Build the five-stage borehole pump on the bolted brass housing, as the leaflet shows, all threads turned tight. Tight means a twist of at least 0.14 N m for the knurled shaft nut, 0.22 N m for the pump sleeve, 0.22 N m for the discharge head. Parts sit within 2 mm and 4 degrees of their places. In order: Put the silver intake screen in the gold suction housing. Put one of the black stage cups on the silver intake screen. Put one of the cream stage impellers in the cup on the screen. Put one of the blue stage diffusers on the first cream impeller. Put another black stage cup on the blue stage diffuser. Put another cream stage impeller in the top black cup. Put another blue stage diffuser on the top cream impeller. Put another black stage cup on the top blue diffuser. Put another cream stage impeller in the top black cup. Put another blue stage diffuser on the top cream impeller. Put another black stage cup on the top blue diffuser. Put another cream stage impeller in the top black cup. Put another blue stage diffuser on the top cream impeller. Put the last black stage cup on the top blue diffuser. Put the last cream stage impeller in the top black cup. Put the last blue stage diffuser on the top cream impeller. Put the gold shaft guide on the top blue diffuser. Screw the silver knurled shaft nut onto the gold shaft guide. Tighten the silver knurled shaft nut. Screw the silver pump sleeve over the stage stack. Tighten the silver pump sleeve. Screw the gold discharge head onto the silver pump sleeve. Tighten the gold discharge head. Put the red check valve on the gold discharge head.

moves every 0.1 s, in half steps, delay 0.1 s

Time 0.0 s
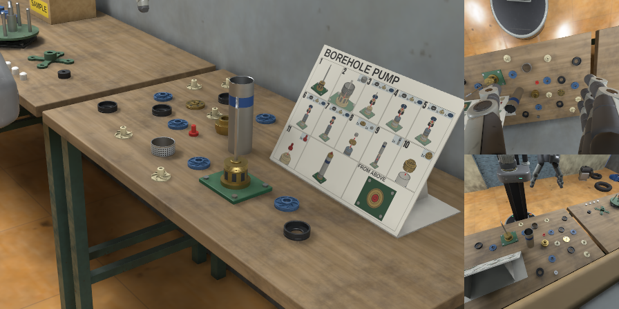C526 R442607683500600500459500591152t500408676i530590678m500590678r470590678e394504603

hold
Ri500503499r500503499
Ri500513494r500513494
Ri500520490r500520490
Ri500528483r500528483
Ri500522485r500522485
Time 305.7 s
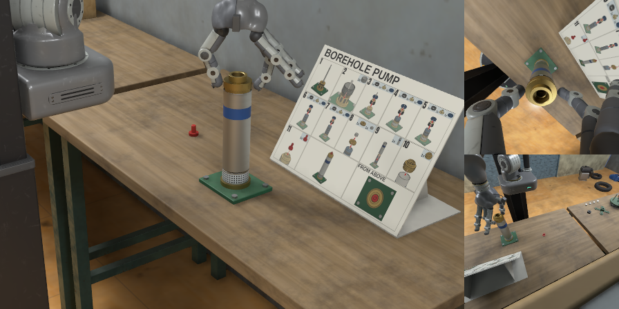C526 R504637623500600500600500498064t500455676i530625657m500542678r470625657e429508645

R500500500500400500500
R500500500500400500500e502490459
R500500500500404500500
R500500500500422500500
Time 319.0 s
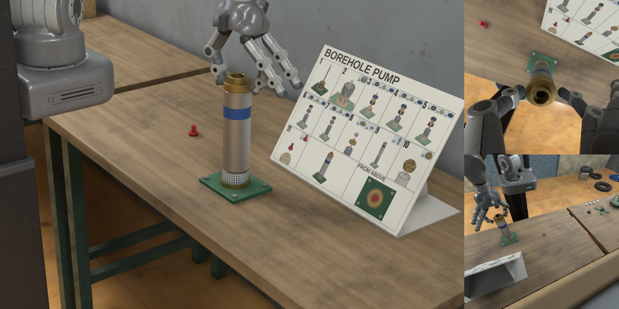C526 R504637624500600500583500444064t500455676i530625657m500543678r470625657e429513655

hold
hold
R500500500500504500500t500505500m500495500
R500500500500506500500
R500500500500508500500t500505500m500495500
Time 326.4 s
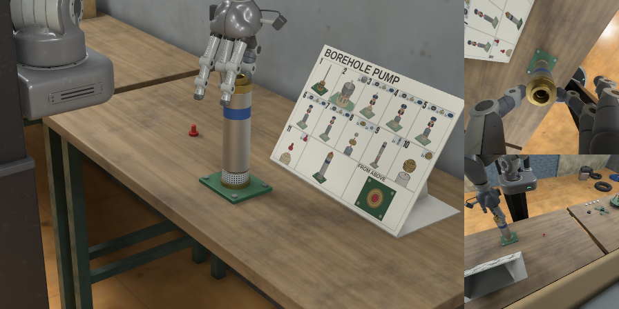C526 R504638624500600500444500417053t500460676i530603672m500536678r470603672e433541686

R500500498500598500500i500497501r500496502
R500500498500598500500r500496501
R500500498500596502500
R500500498500594502500i500497501r500498501
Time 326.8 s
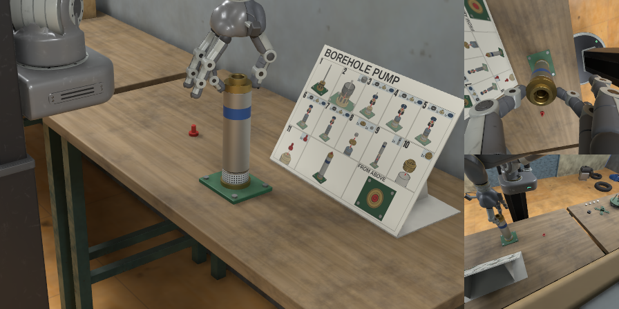C526 R504638624501600500402501479053t500460676i530597675m500536678r470596676e436558695

R500500498500578500500
R500500500500556500500
R500500500502530500500
hold
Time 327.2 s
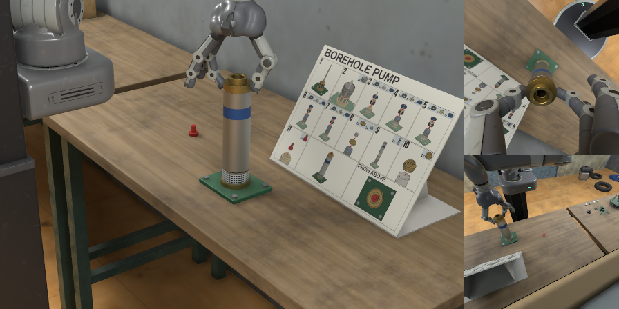C526 R504638624500600499406501535053t500460676i530595676m500536678r470595676e439571699

hold
Rt500515497m500476494
R500498498500506500500t500505499m500492498
R500490498t500499500m500501500
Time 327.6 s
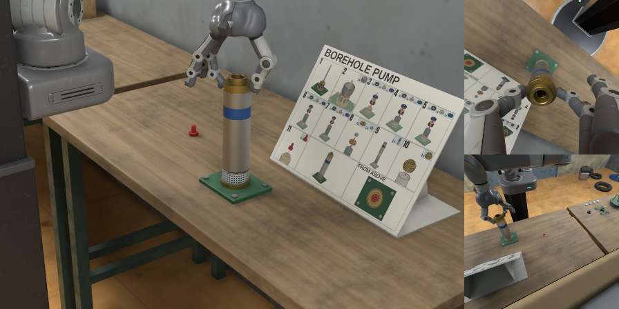C526 R504638624500600500407500537053t500460676i530595676m500536678r470595676e439571699

R500482500t500498500m500502500
R500466500t500497500m500502500
R500458500t500496500m500503500
R500464500t500495500i500514492m500506500r500515492
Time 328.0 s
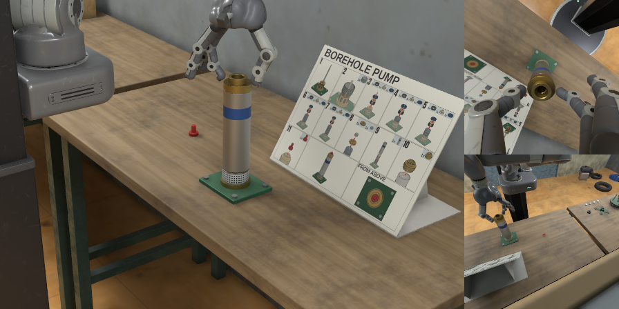C526 R504632624501600500408500540058t500458676i530595676m500539678r470595676e439568698

R500476500i500517491r500519489
R500488500i500517490r500523485
Ri500515490r500516489
Ri500513490r500511492
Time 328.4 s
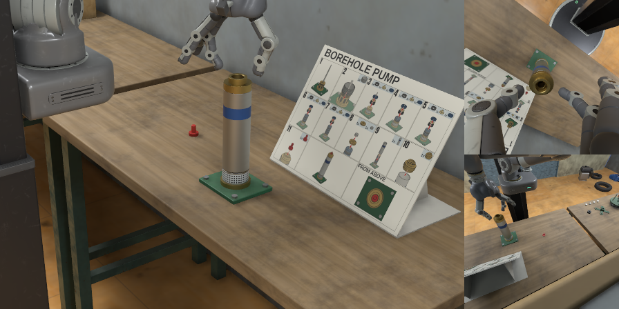C526 R504628624500600500408500540068t500454676i530612667m500544678r470615664e438564697

Ri500510492r500506495
R498500500t500504500i500506495m500496500r500503497
R496492501500496500500t500512500m500488500
R494484503502492500500m500488500
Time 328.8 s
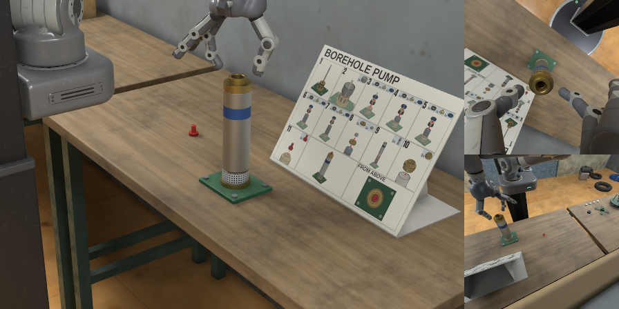C526 R504628624500600500408500539065t500455676i530623658m500543678r470623658e438564697

R489480508506484499500t500512500i500501499m500488500r500501499
R482480513508476497500t500512500m500488500
R474484520510472497500t500503499i500500501m500496499r500500501
R473490524512470498500t500506499i500495504m500491498r500495504
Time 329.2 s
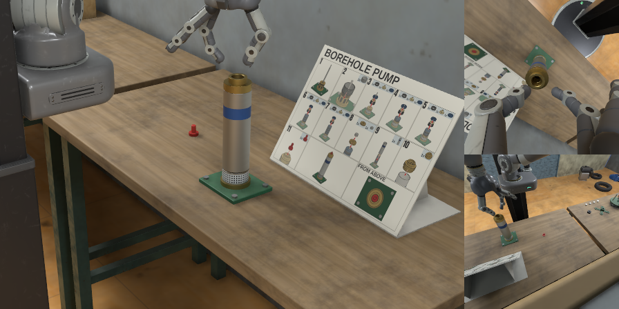C526 R500624626502600505403500526036t500469676i530625657m500528678r470624657e433557695

R474496528514468498500t500501500i500499500m500499500r500500501
R474502530514466498500t500504500i500499500m500494499r500499500
R472508534514468500500t500502501i500505495m500500501r500505495
R473516538514468502500t500502500i500506495m500497500r500504497
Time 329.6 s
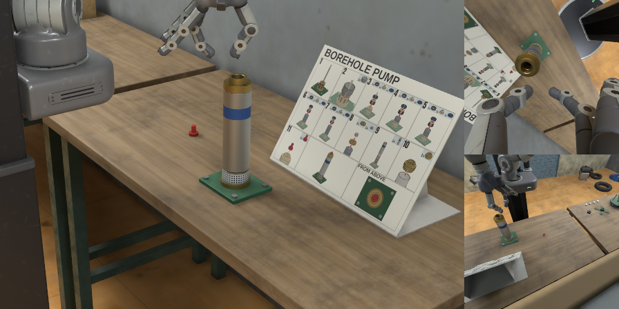C526 R494623633501599515400501501029t500472675i530618662m500523677r470620661e425547692

R475526542514468502500t500505499i500503497m500492498r500502498
R476534548512470502500t500502500i500505495m500498500r500504496
R477546556513470504500t500501500m500503501
R478558564513470504500
